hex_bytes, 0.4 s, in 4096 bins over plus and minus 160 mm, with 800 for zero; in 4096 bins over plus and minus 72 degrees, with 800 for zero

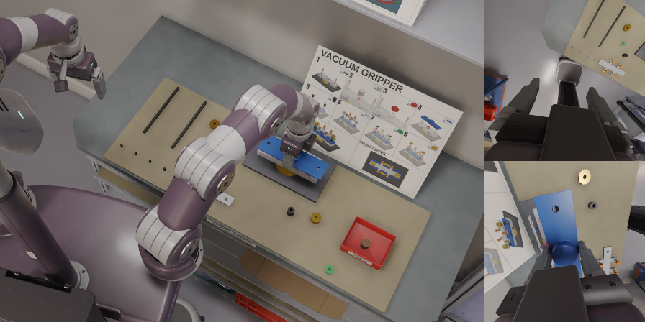R 182 1477 802, 0 100 -2, -49 -1 -87, 54. L -348 1257 858, 0 100 0, 97 0 -25, 94. Base. Camera 1627, 3 88 47, 100 -3 0

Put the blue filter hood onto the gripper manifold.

74D6568898008008007C68047FC802800800800000800800800
